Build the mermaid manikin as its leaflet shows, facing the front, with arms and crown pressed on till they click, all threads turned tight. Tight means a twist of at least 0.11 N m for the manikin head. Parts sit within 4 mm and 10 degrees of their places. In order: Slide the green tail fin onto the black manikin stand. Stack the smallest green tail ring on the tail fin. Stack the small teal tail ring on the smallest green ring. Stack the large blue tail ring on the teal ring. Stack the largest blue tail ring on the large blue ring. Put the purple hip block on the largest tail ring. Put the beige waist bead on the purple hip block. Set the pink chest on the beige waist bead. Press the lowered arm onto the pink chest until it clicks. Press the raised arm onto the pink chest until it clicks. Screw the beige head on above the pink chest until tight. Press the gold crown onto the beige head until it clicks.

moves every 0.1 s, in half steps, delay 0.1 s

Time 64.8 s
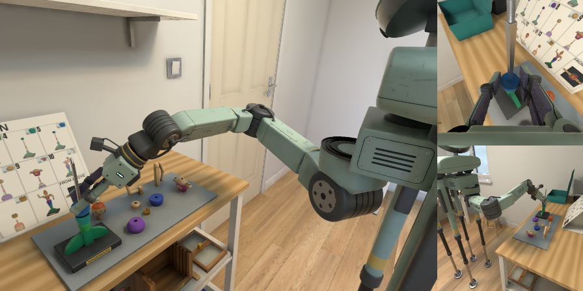C523 R426585372427564476469500595036e533556451

hold
R500500500
hold
hold
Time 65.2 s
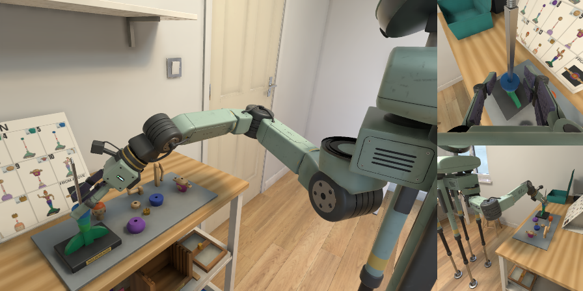C523 R426586372427564476469500595053e533557451

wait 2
R519494506
R543490518500502500507
R560492534500504500500
R568500551500508500500
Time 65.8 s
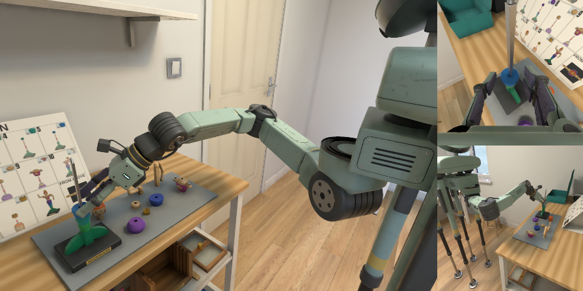C523 R430585374427564477470500595054e537557453

R562516568500514500500
R554526580500516500500
R547532584501518498500
R546532586501520498500
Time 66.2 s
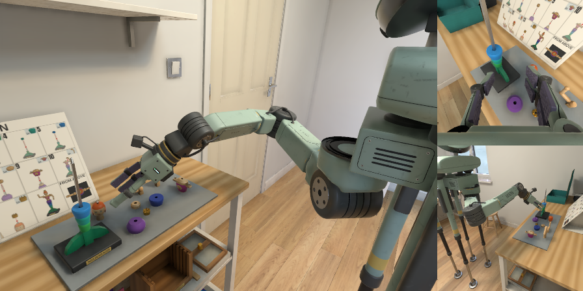C523 R445588391424564485480500598060e560561460

R546534586501520498500e586518507
R546534586500520500500e589522503
R543530581500518500500e581520497
R541528574501516498500
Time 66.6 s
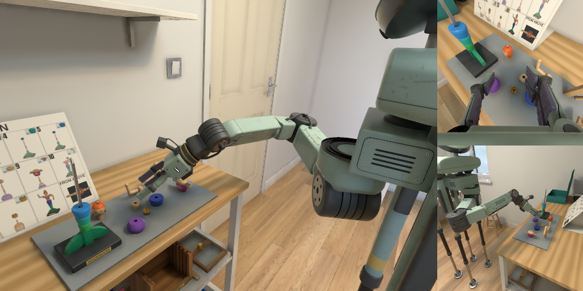C523 R454595407423564495494500600060e575565461

R532524558501514498500
R521514540500510500500
R511508518
hold
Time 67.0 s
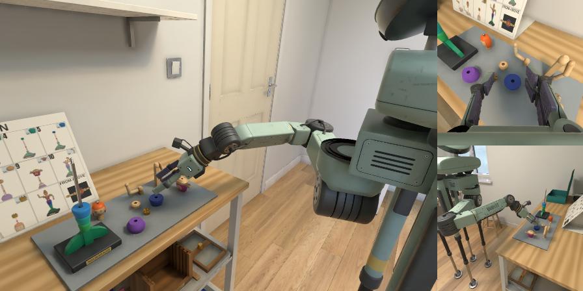C523 R461600420423564503504500600060e589570459

R500500500
hold
R498502499
R491518501
R487534502
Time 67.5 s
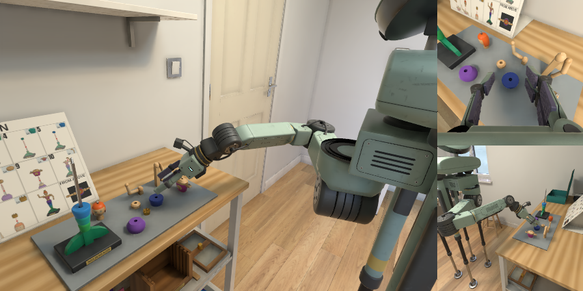C523 R461600421423564503504500600060e588569459

R485538501
R485534501
R487532500
R487528500
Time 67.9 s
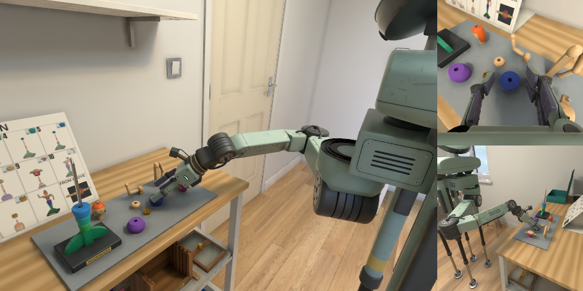C523 R457609421423564503504500600060e585576460

R494514500
R498506499501502498500
hold
R499500502500500500476
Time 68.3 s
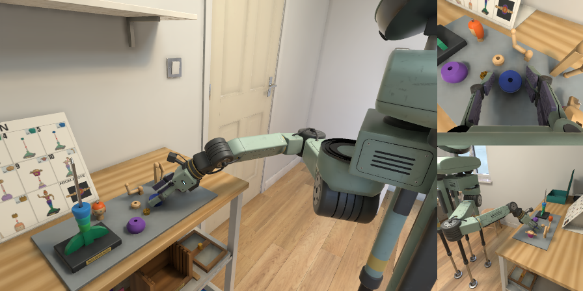C523 R456611421424565504504500600060e583577460

hold
hold
hold
hold
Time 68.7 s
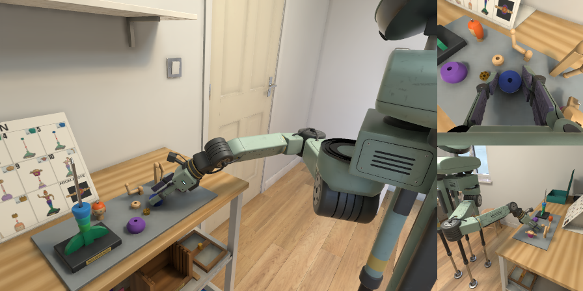C523 R456611421424564503504500600045e583577460

hold
hold
hold
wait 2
R501476498
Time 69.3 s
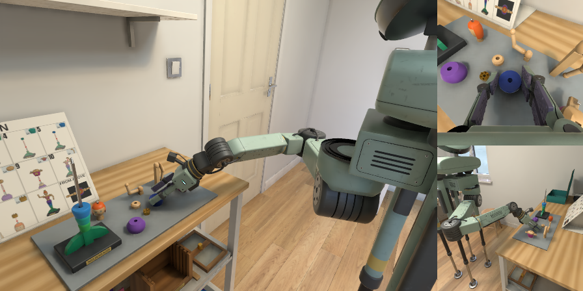C523 R456611421423564503504500600044e584577460

R498450493e492458504
R490428474
R479418453
R472418443
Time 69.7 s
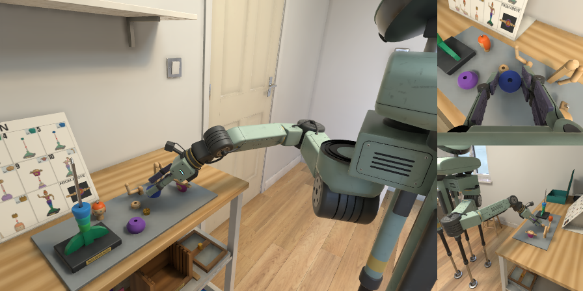C523 R455599417424564503504500600044e581570461

R471420438
R471418434
R471418434
R471416434
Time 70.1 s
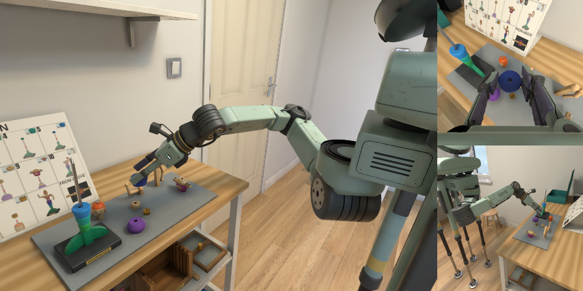C523 R448581403424565503504500600044e565557460

R473418435
R473418435
R471416434
R471422438e434456464
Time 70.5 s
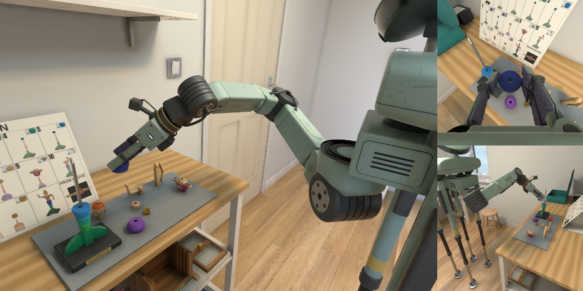C523 R442563389424565503504500600044e550543454

R475426441e427476464
R481444456e437498474
R486464470e452508480
R492480485e472508489
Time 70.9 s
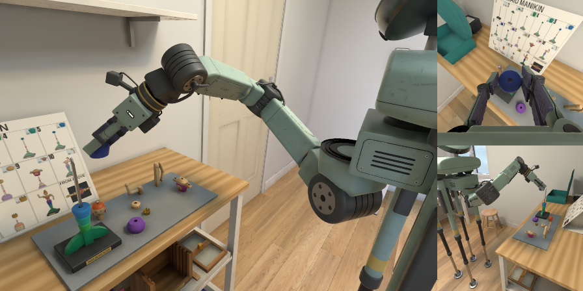C523 R437549378424565503504500600044e535537446

hold
hold
hold
R487502494
R472502489
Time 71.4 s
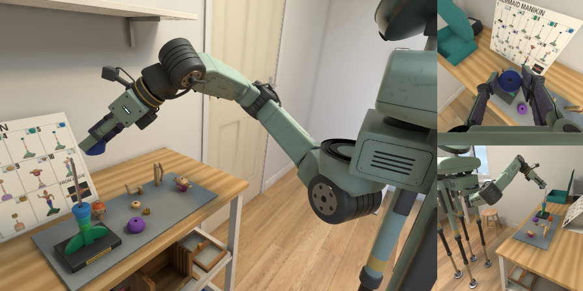C523 R436547376424564503504500600044e531538444

R461502485
R461502485
R466502487
R474502490
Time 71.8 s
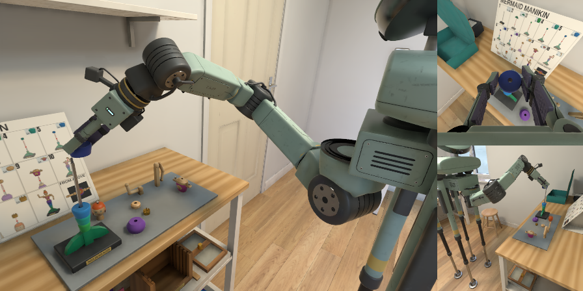C523 R429548374424565503504500600044e526537441

R485506495
R496512499
R502518501
R500522500
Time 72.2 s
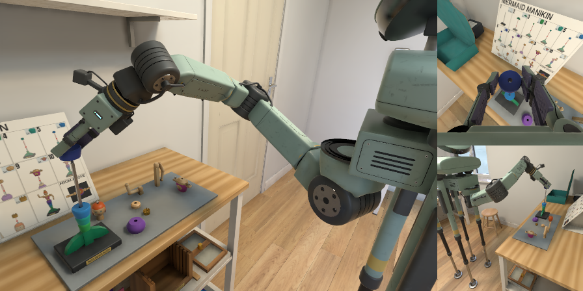C523 R426549372424564503504500600044e524537439

R500524500
R500522500
hold
R500504500
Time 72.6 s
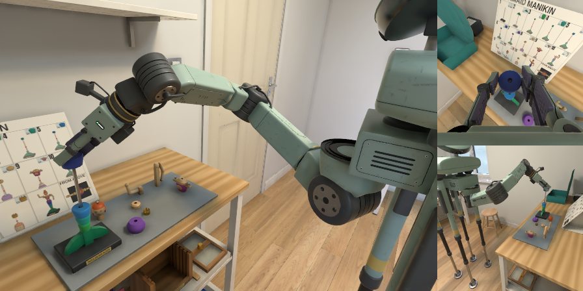C523 R426555372424564503504500600044e524540441

hold
hold
R500520500
R500544500
R500570500
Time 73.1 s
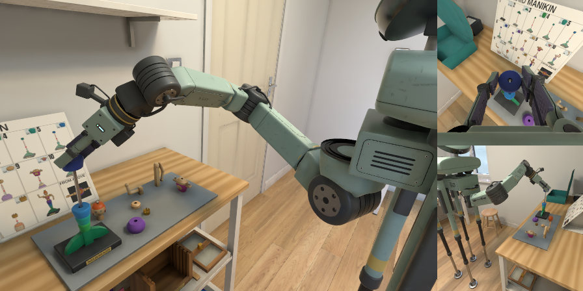C523 R426556372424565503504500600044e524540441

R500580500
R500580500
R500568500
R499552502
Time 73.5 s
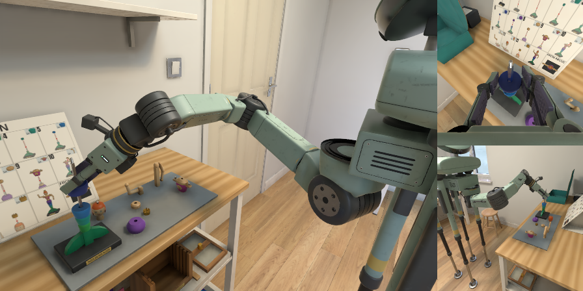C523 R426572372423564503504500600044e524547444

R500534500500500500515
R500516500
hold
hold
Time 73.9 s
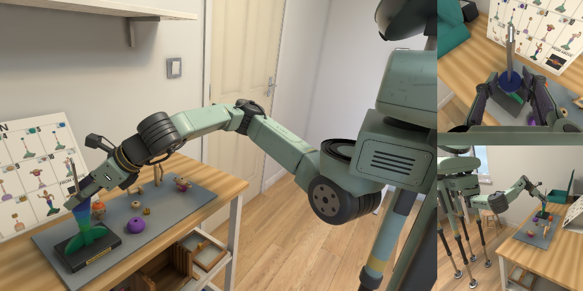C523 R426580372423564503504500600050e523552445

hold
hold
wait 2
R521496498
R546492500501500498505
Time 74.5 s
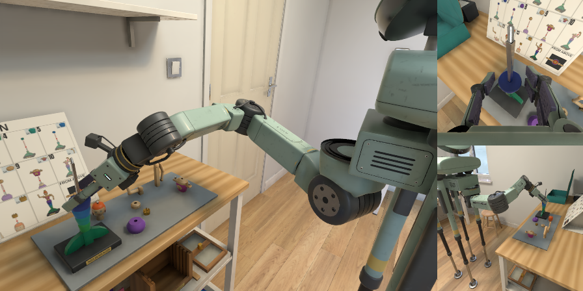C523 R426580372423564503504500600060e523551445

R565504513500500494500
R575522528499500489500
R566548544499500483500
R552566554499500477500
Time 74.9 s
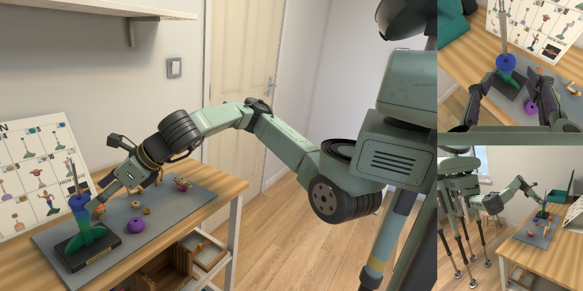C523 R439582375426567503504500600065e532551449

R544572558498500474500
R542566553499500477500
R531548539499500483500
R522534528500500487500
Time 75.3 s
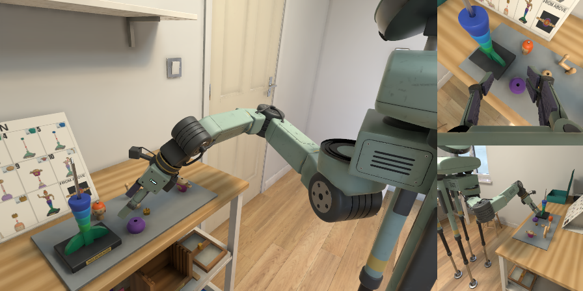C523 R450597388439579502504500600065e545559456

R510518514
R503506505
hold
hold
